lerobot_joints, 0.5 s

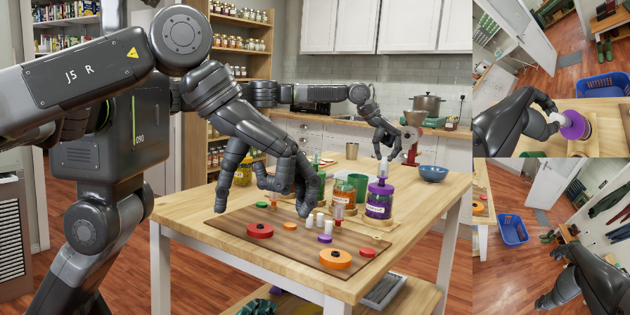R joints 71 82 -49 115 86 -76 18, 416 -363 316, 0 0 -100, 97 26 0, 91, tips 15 -6 124, 24 100 125, 6 100 125, -10 41 66, -21 39 60. L joints 92 43 -89 38 88 -57 3, 666 471 230, -2 -1 -100, -99 -12 2, 14, tips 15 -31 124, 24 -59 126, 7 -60 125, -10 -42 56, -22 -41 51. Torso joints 384. Base. Camera 497 -830 480, -24 95 -21, 97 25 3
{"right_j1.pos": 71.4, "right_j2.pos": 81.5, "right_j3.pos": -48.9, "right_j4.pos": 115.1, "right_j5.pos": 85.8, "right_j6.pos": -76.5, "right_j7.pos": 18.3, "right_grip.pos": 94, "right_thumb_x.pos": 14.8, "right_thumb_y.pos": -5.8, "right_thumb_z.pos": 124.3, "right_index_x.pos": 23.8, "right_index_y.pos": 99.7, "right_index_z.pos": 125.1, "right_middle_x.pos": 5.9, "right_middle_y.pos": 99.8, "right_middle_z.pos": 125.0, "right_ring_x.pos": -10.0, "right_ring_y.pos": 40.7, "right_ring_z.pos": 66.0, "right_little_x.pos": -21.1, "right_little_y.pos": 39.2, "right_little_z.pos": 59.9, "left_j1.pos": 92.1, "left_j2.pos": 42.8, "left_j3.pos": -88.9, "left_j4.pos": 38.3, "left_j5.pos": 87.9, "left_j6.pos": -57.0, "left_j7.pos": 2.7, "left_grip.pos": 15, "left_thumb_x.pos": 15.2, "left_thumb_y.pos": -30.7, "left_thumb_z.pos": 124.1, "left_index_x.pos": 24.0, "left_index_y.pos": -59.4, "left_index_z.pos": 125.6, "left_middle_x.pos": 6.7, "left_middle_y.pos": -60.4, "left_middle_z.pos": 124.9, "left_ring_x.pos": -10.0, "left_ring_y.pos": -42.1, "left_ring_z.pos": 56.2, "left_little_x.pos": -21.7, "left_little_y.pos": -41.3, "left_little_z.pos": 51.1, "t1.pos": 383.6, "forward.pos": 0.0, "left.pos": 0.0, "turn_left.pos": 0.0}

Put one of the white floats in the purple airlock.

{"right_j1.pos": 71.4, "right_j2.pos": 81.5, "right_j3.pos": -48.9, "right_j4.pos": 115.0, "right_j5.pos": 85.8, "right_j6.pos": -76.5, "right_j7.pos": 18.3, "right_grip.pos": 95, "right_thumb_x.pos": 14.8, "right_thumb_y.pos": -6.1, "right_thumb_z.pos": 124.6, "right_index_x.pos": 23.8, "right_index_y.pos": 99.7, "right_index_z.pos": 125.1, "right_middle_x.pos": 6.3, "right_middle_y.pos": 100.3, "right_middle_z.pos": 125.0, "right_ring_x.pos": -10.1, "right_ring_y.pos": 40.7, "right_ring_z.pos": 65.7, "right_little_x.pos": -20.9, "right_little_y.pos": 39.2, "right_little_z.pos": 60.0, "left_j1.pos": 91.7, "left_j2.pos": 43.1, "left_j3.pos": -88.9, "left_j4.pos": 38.7, "left_j5.pos": 87.7, "left_j6.pos": -56.6, "left_j7.pos": 2.9, "left_grip.pos": 0, "left_thumb_x.pos": 16.9, "left_thumb_y.pos": -43.9, "left_thumb_z.pos": 120.1, "left_index_x.pos": 22.3, "left_index_y.pos": -51.0, "left_index_z.pos": 122.9, "left_middle_x.pos": 6.0, "left_middle_y.pos": -55.0, "left_middle_z.pos": 122.7, "left_ring_x.pos": -10.4, "left_ring_y.pos": -41.6, "left_ring_z.pos": 56.7, "left_little_x.pos": -21.2, "left_little_y.pos": -40.9, "left_little_z.pos": 51.4, "t1.pos": 383.7, "forward.pos": 0.0, "left.pos": -0.1, "turn_left.pos": 0.0}
